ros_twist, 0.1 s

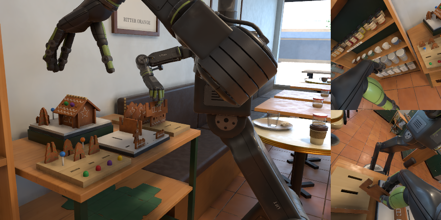R 336 -389 953, 0 -1 -100, -78 63 -1, 4, tips 15 36 125, 24 55 125, 7 54 126, -9 41 57, -21 41 52. L 306 399 1188, 0 0 -100, -100 0 0, 96, tips 15 12 123, 21 -106 124, 4 -106 125, -13 -107 122, -28 -104 102. Base. Camera 11 958 1236, 20 -95 -22, -98 -21 2

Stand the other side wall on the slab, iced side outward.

right_twist: {linear: {x: 0.150, y: 0.234, z: 0.067}, angular: {x: 0.02, y: -0.01, z: -1.49}}
right_gripper: {position: 0.000}
right_thumb: {thumb_x: 0.000, thumb_y: 0.000, thumb_z: 0.000}
right_index: {index_x: 0.000, index_y: 0.000, index_z: 0.000}
right_middle: {middle_x: 0.000, middle_y: 0.000, middle_z: 0.000}
right_ring: {ring_x: 0.000, ring_y: 0.000, ring_z: 0.000}
right_little: {little_x: 0.000, little_y: 0.000, little_z: 0.000}
left_twist: {linear: {x: 0.007, y: 0.004, z: -0.003}, angular: {x: 0.00, y: 0.00, z: 0.00}}
left_gripper: {position: 0.096}
left_thumb: {thumb_x: 0.000, thumb_y: 0.000, thumb_z: 0.000}
left_index: {index_x: 0.000, index_y: 0.000, index_z: 0.000}
left_middle: {middle_x: 0.000, middle_y: 0.000, middle_z: 0.000}
left_ring: {ring_x: 0.000, ring_y: 0.000, ring_z: 0.000}
left_little: {little_x: 0.000, little_y: 0.000, little_z: 0.000}
cmd_vel: {linear: {x: 0.000, y: 0.000}, angular: {z: 0.00}}
